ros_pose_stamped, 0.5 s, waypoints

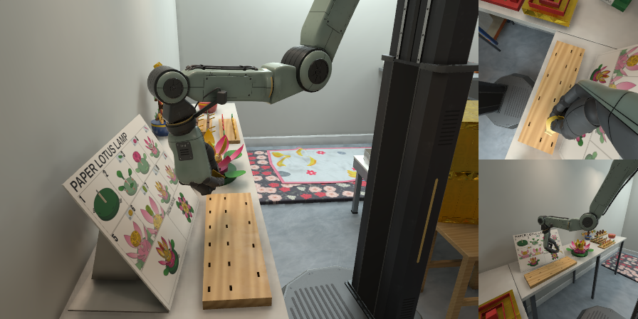R 477 93 141, -43 -60 -68, 15 69 -71, 0, tips 19 47 149, 31 63 150, 8 63 150, -14 51 67. Base. Camera 573 877 517, -18 -91 -38, -98 20 0
pose: {position: {x: 0.4769, y: 0.0930, z: 0.1415}, orientation: {x: -0.156, y: -0.902, z: 0.363, w: 0.173}}
gripper: {position: 0.0000}
thumb: {thumb_x: 0.0195, thumb_y: 0.0474, thumb_z: 0.1486}
index: {index_x: 0.0308, index_y: 0.0626, index_z: 0.1501}
middle: {middle_x: 0.0082, middle_y: 0.0628, middle_z: 0.1500}
ring: {ring_x: -0.0137, ring_y: 0.0512, ring_z: 0.0672}
base: {forward: 0.0000, left: 0.0000, turn_left: 0.000}

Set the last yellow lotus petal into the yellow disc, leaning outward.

pose: {position: {x: 0.4630, y: 0.0205, z: 0.1570}, orientation: {x: -0.569, y: -0.717, z: 0.331, w: 0.227}}
thumb: {thumb_x: 0.0205, thumb_y: 0.0551, thumb_z: 0.1467}
index: {index_x: 0.0302, index_y: 0.0597, index_z: 0.1487}
middle: {middle_x: 0.0078, middle_y: 0.0604, middle_z: 0.1486}
ring: {ring_x: -0.0137, ring_y: 0.0513, ring_z: 0.0671}
base: {forward: 0.0009, left: 0.0000, turn_left: 0.000}
